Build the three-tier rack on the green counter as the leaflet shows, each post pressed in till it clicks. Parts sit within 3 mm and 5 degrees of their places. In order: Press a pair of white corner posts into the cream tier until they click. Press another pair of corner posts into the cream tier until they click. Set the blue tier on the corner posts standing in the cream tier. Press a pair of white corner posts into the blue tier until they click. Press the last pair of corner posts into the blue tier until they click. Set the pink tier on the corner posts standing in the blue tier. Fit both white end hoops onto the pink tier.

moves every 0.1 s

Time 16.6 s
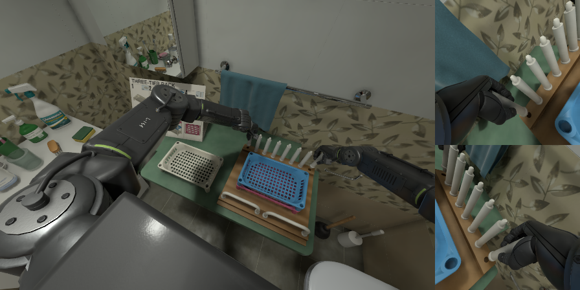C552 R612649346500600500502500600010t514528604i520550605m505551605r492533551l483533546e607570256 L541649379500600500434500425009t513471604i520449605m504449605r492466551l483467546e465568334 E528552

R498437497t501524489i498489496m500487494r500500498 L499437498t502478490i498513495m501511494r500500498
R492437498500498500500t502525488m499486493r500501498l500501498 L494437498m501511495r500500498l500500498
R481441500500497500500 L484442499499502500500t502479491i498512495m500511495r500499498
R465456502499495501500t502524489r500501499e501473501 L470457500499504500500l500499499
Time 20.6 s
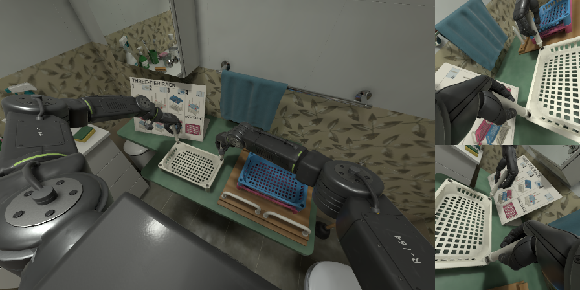C552 R505644356500600499447501585010t512528604i520549605m505551605r492536547l482535542e564578281 L449644381501600500410501457010t512472604i520450605m505450605r491464547l482465543e403561314 E528552

R499518498499500499500t502521491e486521494 L500518499
R500517498e487519494 L500516498501500500500
R501515497m500487494e489515495 L501514498
R501509497t502523490i498493497m500486493e493509497 L501509498
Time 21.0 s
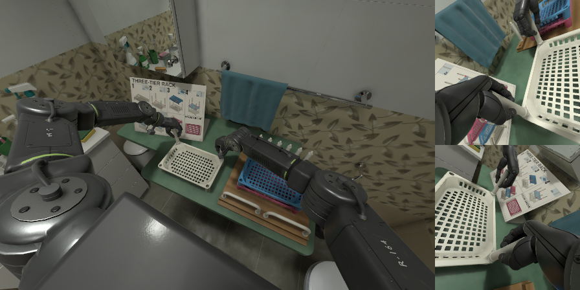C552 R505650355501600498447502585010t512528604i520549604m506552605r492536547l482535542e560584278 L449650381501600501410501457010t512472604i520450605m505450605r491464547l482465543e405564315 E528552

R500504497t502524490i498492497
hold
R500501499t502523490 Lt502479491i498512495m500510495
Ri498493497m497486493
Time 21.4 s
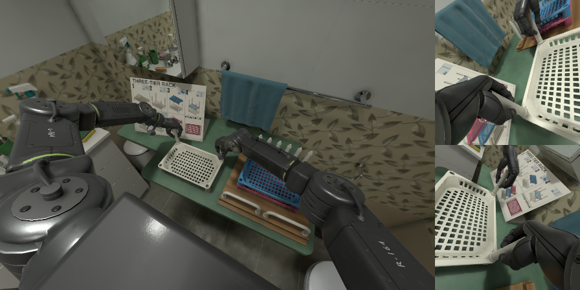C552 R505650356501600498447502585010t512528604i520549604m507552605r492536547l482535542e560585279 L449650382501600502410501457009t512472604i520450605m505450604r491464547l482465543e406565316 E528552

Rt503522490
Lt503477490i497512495m500511495
R501504499t503524490i499492497m500485493 L500504499
R500507500t503525489i499491497 L500507500t503476490
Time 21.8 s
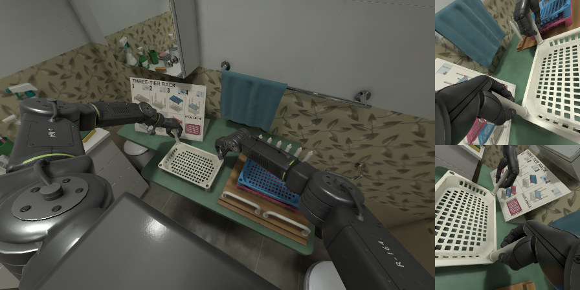C552 R505650356501600498447502585009t513528604i520549604m505551605r492536547l482535542e559585279 L449650382501600502410502457009t512472604i520451605m505450604r491464547l482465543e406565316 E528552

R500509500m500485492 L500510500
R500511500 L500512500
R500512500
Rt503526488i498490496m499487494
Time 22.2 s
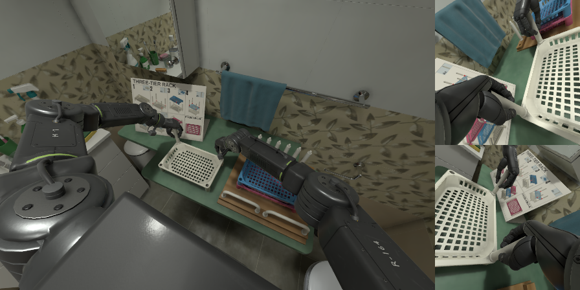C552 R505651358501600499447501585009t513528604i520548604m505551604r492536547l482535542e557586281 L449651384501600502410502457009t511472604i520451604m506450604r491464547l482465543e407566319 E528552

Lt504475489
R500509500 L500509500
R501505499 L500501499m499512495
R501501499 L500493499t504474488
R501500498 L500492499
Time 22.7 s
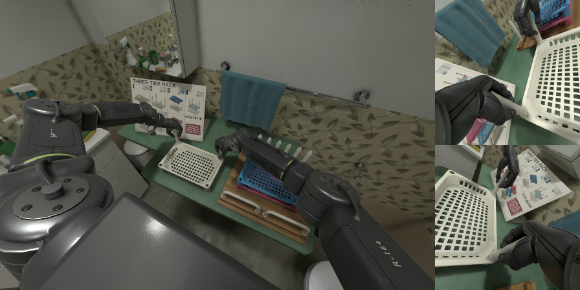C552 R505651356501600498447502585009t513528604i520548604m505551604r492536547l482535542e558586279 L449650382501600501410501457009t511472604i520451605m505449605r491464547l482465543e406565317 E528552

Lt504475489
L501494497t504476490
Lt504478490i498511495m500511494
Rt503524489i497491496 Lt504479491i498510496
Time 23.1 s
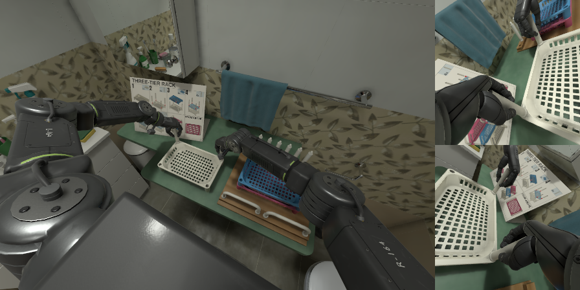C552 R505650355501600498447502585009t513528604i520548604m505552605r492536547l482535542e560585278 L449649381500600501410501457009t512472604i520451605m505450605r491464547l482465543e405564315 E528552

Lt503480492m500510495
R500500498 L500499499
R500497498 L501503499
R500493498t503525489i499489496m500486494 L501506498
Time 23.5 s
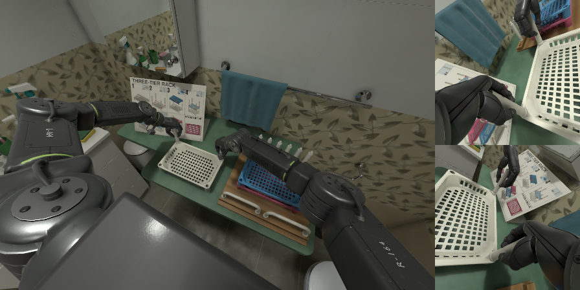C552 R505650355501600498447502585009t513528604i519549604m505552605r492536547l482535542e560585278 L449650381500600501410501457009t512472604i521451605m505449605r491464547l482465543e405564315 E528552

R501493498t502522490i499491496m500488494 L501506498
Rt502517494i499494498m500490496
Rt502518493 Lt503479491
Rt502520492i498492497m499488495 Lt503478491m499511495
Rt502522491i498491496m499487494 Lt503477490i497511495
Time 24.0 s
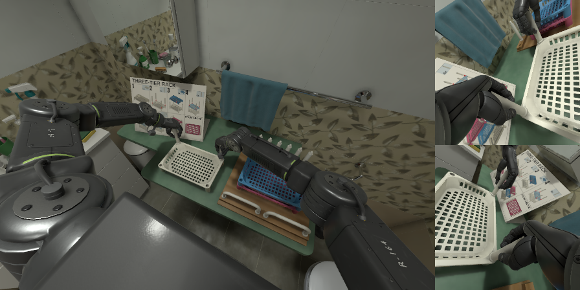C552 R505649355501600498447502585009t513528604i520549604m505552605r492536547l482535542e560585278 L449650382501600501410502457009t511472604i520451604m505449604r491464547l482465543e406565315 E528552

Rt501517493i498493497m499490495 Lt503482493i498509497m499509496
R500502499t500506498i500498499m500497499 L500501498t501494498i499503499m500503499
R500506499t500499500i500501500m500501500 Lt500501500i500499500m501499500
Rt500499500i500501500m501502500 Lt500501500i500499500m501498500
R500503498t500499500i500502500m501502500 L500500498t500502500i500498500m501498500
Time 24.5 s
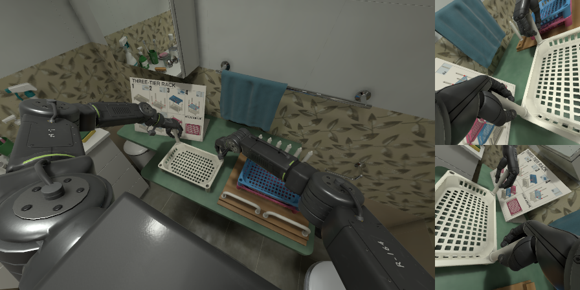C552 R505650356501600498447502585014t513526604i520550605m506554605r492536547l482535542e559585278 L449650382501600501410501457013t511474604i521449605m505448605r491464547l482465543e406565316 E528552

R500500498t500498500i500503500m500502500 Lt500502500i500498500m500497500
R500498498t500495500i500507500m500505500r500499501l500499501 L500497499t501506500i500494500m500494500r500501501l500500501
R500488498t500493500i500508501m500506500r500500503l501498502 L500488499t501506500i500493500m500493500l501502502
R501475498m500504500r500499504l500499503 L500475498r500502505l500501504
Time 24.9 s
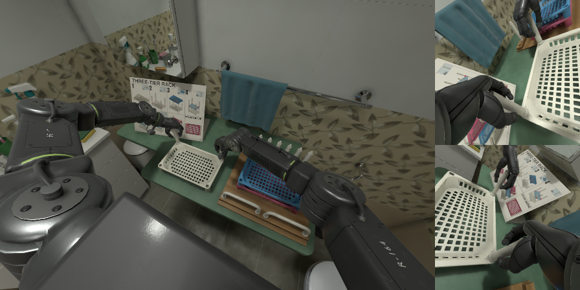C552 R505649355501600498447502585026t513520604i520558605m506559605r492536549l482534544e560585278 L449649381501600501409501457025t512480604i521442605m505441605r492465548l482467544e405564315 E528552

R501458498l500499503 L501458498t501503501i499497501m500498501r500501504l500501503
R503446498r500498504l500499505e517474508 L502445498
R509442497500501500500t500500501i500501500r500499504e521470507 L510441497r500500502l500500503
R520446497500503500500r500499503 L520445497500498500500
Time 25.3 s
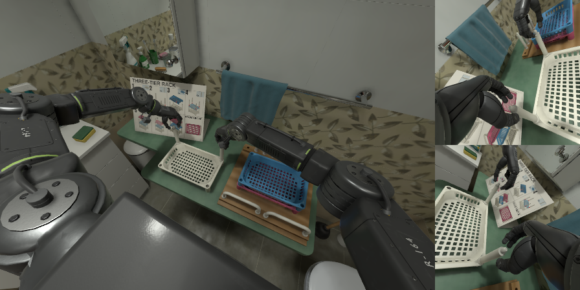C552 R507631355501600499447502585029t512518604i520560605m506560605r492534554l482532549e567577280 L451630381501600502410501457029t513482605i520440606m505440606r492466552l482467548e400558311 E528552

R537462497500506500500r500500502 L538462496499496500500r500500502e502488505
R552479496500508500500l500500501 L555479495499494500500r500500502l501500501
R562491496500510500500 L565491494500493500500
R565496496500511501500 L569495493500492500500r500500502l501500501
